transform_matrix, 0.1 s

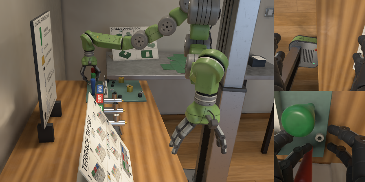R 638 -259 58, -1 0 -100, 96 30 -1, 49, tips 18 -43 147, 18 22 147, -18 22 147, -18 -22 147. L 115 596 189, 0 0 -100, 99 13 0, 126, tips 18 74 147, 18 -74 147, -18 -74 147, -18 74 147. Base. Camera 278 1280 648, 4 -92 -39, -100 -6 4
right matrix: -0.296 0.955 -0.006 0.638 0.955 0.296 -0.004 -0.259 -0.002 -0.007 -1.000 0.058; gripper: 0.049; thumb: 0.018 -0.043 0.147; index: 0.018 0.022 0.147; middle: -0.018 0.022 0.147; ring: -0.018 -0.022 0.147
left matrix: -0.132 0.991 -0.001 0.115 0.991 0.132 0.001 0.596 0.002 0.000 -1.000 0.189; gripper: 0.126; thumb: 0.018 0.074 0.147; index: 0.018 -0.074 0.147; middle: -0.018 -0.074 0.147; ring: -0.018 0.074 0.147
base: 0.000 0.000 0.000

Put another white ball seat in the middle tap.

right matrix: -0.296 0.955 -0.003 0.637 0.955 0.296 -0.005 -0.259 -0.004 -0.004 -1.000 0.053; gripper: 0.039; thumb: 0.018 -0.032 0.147; index: 0.018 0.023 0.147
left matrix: -0.132 0.991 0.000 0.115 0.991 0.132 0.001 0.596 0.001 0.000 -1.000 0.188
